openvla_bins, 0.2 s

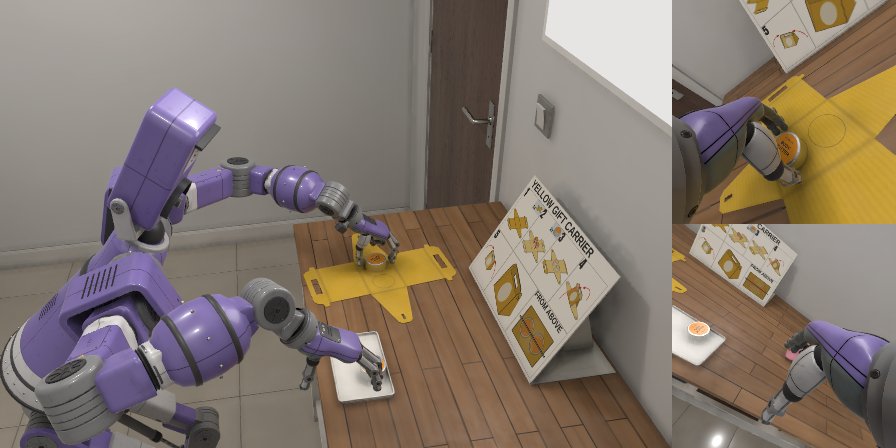R 6 264 1134, 4 84 54, 99 -11 10, 96, tips 15 -12 123, 21 106 124, 4 106 125, -13 107 122. L 107 94 1773, 5 84 54, -98 14 -14, 68, tips 15 -5 125, 24 -88 126, 6 -88 126, -10 -41 65. Base. Camera 1065, -4 -84 -54

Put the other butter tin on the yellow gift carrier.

128 128 128 128 128 128 255 128 128 128 128 128 128 128 128 128 128 128 128 128 127 127 128 128 128 181 128 128 128 128 128 128 128 128 128 128 128 128 128 128 128
